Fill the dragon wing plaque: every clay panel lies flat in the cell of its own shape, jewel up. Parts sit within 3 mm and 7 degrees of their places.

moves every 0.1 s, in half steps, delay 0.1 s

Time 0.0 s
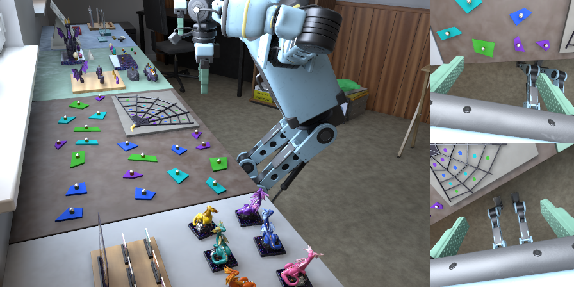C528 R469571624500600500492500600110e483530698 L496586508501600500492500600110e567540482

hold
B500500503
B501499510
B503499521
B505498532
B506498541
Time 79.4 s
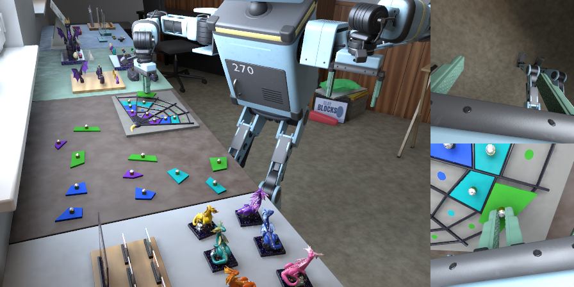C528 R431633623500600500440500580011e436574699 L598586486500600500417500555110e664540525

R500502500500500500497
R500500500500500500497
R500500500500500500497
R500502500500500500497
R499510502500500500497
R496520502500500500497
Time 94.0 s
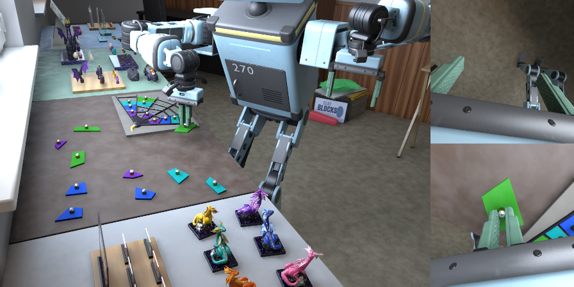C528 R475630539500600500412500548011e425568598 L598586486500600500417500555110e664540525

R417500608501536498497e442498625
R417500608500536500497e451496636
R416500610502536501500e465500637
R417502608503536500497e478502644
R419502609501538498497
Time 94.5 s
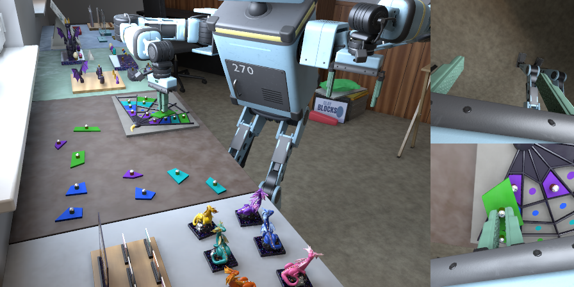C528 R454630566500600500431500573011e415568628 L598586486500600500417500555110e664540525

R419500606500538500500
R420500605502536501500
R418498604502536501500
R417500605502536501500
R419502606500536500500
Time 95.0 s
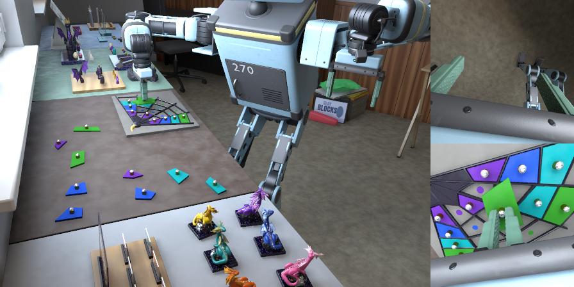C528 R429630599500600500464500593011e421571675 L598586486500600500417500555110e664540525

R421504603500536500500
R429506589502530501500e552510577
R443508572502524501500e541512554 Le500504500
R461508548500518500500e527506533
R475510529500510500500e515500519
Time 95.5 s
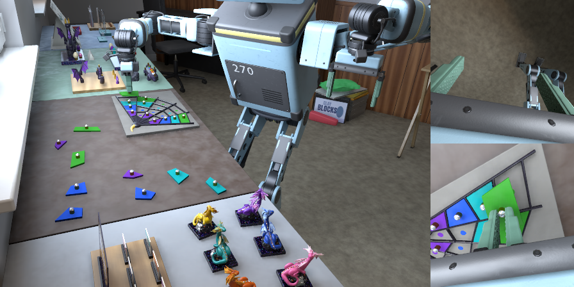C528 R412631621500600500490500599011e433573695 L598586486500600500417500555110e664540525

R489512514502504501500e505500506
R496510505502502501497e500500503
R500506500500500500497e498500499
R501502498500500500497e498500499
R501500498500500500497e500500500
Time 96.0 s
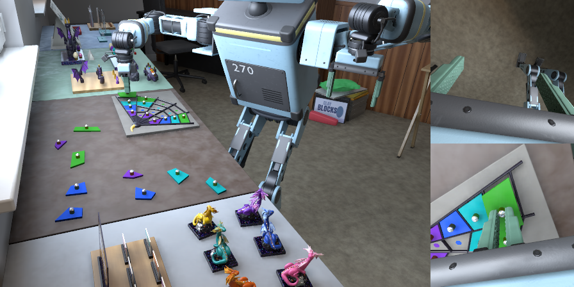C528 R411634623500600500492500600011e434573696 L598586486500600500417500555110e664540525

R500500500500500500497e500500500
Re500500500
R500500500500500500497
R500500500500500500497
R500498500500500500497
R500498500500500500497
R500502500500500500497
R499510502
R498518503500500500497
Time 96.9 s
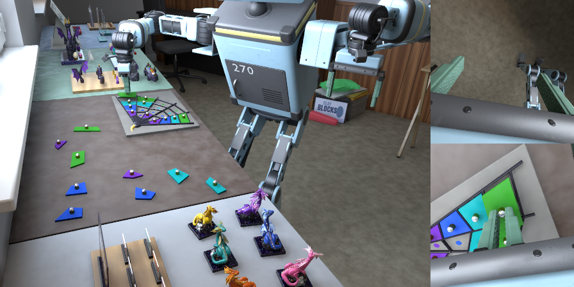C528 R410634624500600500492500600011e434573696 L598586486500600500417500555110e664540525

R499522502500500500497
R500520500
R498514499500500500497
R500510500500500500497
R500506500500500500497
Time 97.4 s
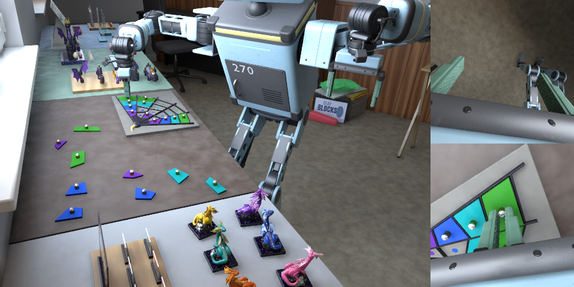C528 R410639624500600500492500600011e434573696 L598586486500600500417500555110e664540525

R500502500500500500497
hold
R500500500500500500497
R500500500500500500511
hold
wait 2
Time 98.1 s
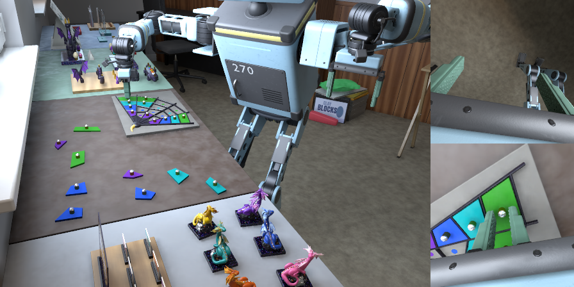C528 R410639624500600500492500600022e433573696 L598586486500600500417500555110e664540525

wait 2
R500478500
R498456499500502500500
R492454497500510500500
R484466491500520500518
R469482481500540500500
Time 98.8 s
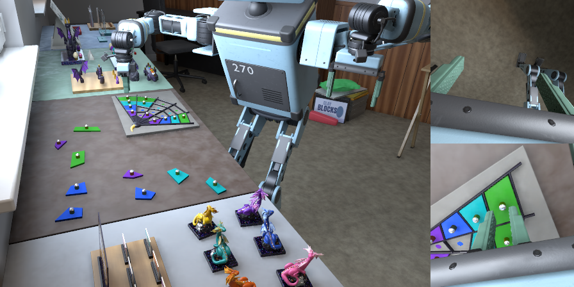C528 R409631623500600500498500600022e433573695 L598586486500600500417500555110e664540525

R455494473500560500500
R441500465500580500500
R432502458500594500500
R427502457502598501500
R427500457502600501500
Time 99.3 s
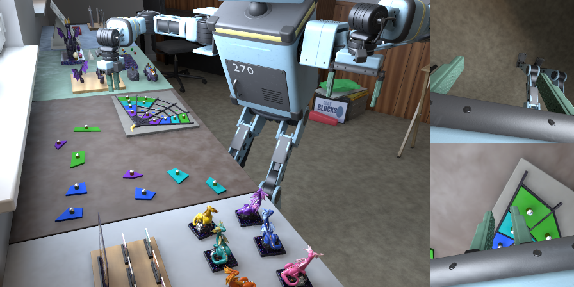C528 R394630614500600500562500578039e424572683 L598586486500600500417500555110e664540525

R427500457500602500500e466494439
R430500459500598500500e472492438
R438500463500584503500e475490443
R449500468500570503500
R463498479500550503500
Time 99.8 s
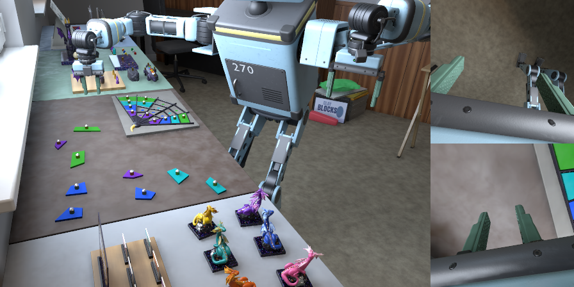C528 R376630603500600500600500502040e417570666 L598586486500600500417500555110e664540525

R479500489500530500500
R491500496500514500500
hold
hold
R500500500
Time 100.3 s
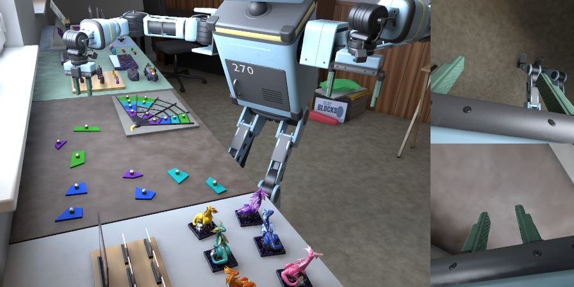C528 R372630601500600500598500481040e416570663 L598586486500600500417500555110e664540525

B502502499
B505505497
B508509495
B511513493
B514516491
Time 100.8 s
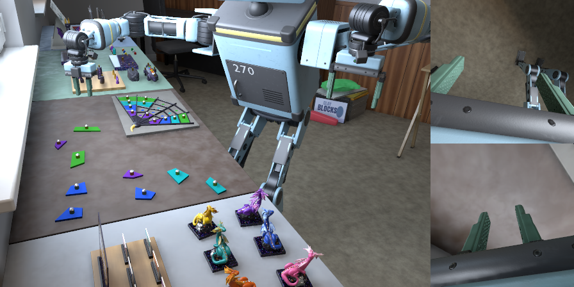C528 R373630599500600500598500480040e418570660 L597586481500600500418500557110e663540519

B518519489
B521522487
B523525486
B525528485
B527530483
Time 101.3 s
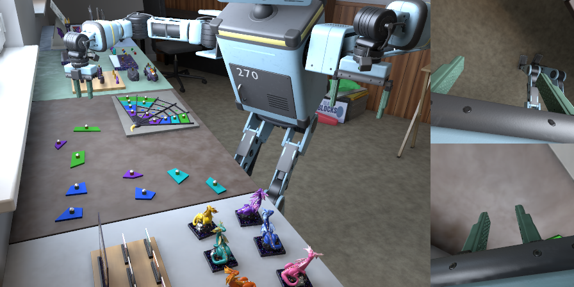C528 R376630592500600500597500476040e423570653 L594586464500600500420500560110e662540502

B529532481
B531533480
B533535480
B534536480
B534537479
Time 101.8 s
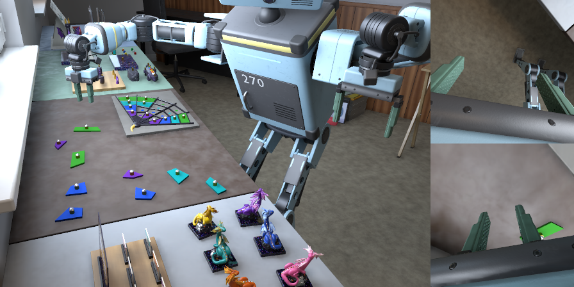C528 R380630580500600500595500468040e432570636 L588586435500600500425500567110e658540464

B535537478
B535537478
B534537479
B534537479
B533536480
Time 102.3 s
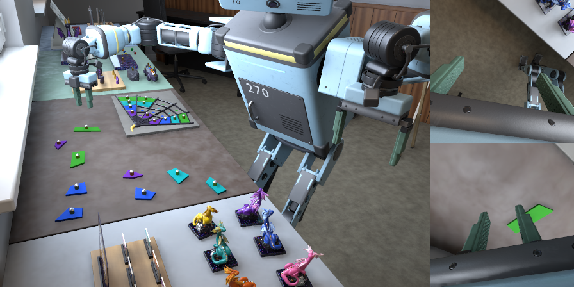C528 R383630567500600500592500460040e440570619 L578586405500600500431500573110e650540429

B532534481
B530532482
B528530482
B526529483
B524526485
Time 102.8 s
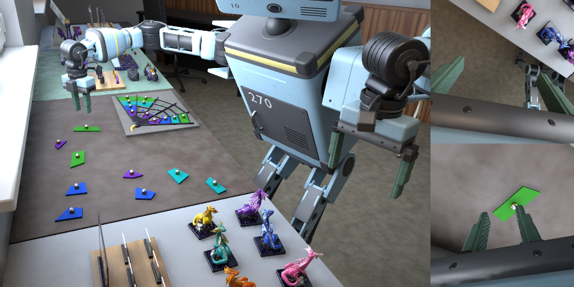C528 R385630557500600500589500454040e445570604 L568586381501600500436500577110e642540400

B521523487
B518520489
B515517491
B512513492
B509510494
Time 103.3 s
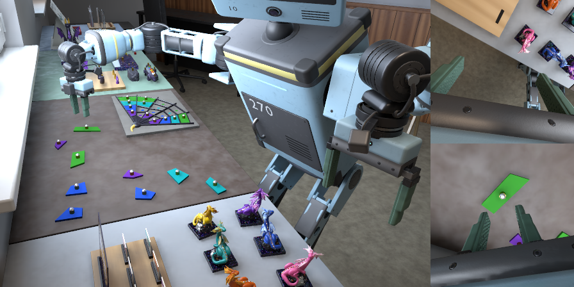C528 R386630550500600500587500450040e448570594 L561586367501600500440500580110e636540383

B506507496
hold
hold
hold
hold
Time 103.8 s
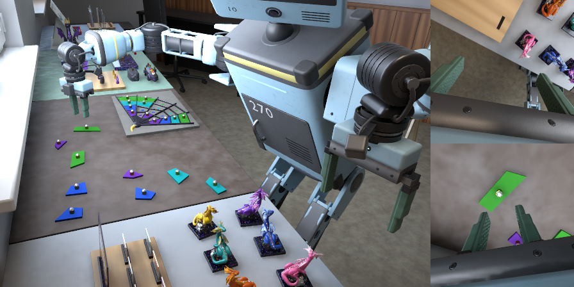C528 R386630549500600500586500450040e448570593 L560586365500600500440500580110e635540380

hold
R504512505
R506524512
R507528513
R507528510
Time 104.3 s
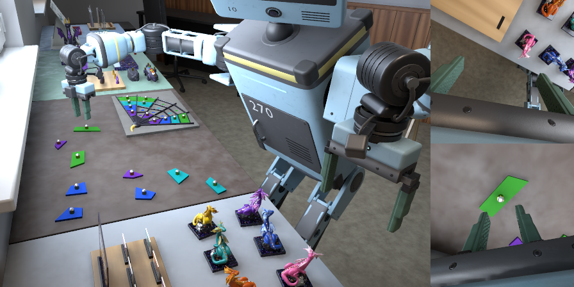C528 R387634551500600500586500450040e449571594 L560586365500600500440500580110e635540380

R505530506
R502532504
R500526500
R500520500
R500512500
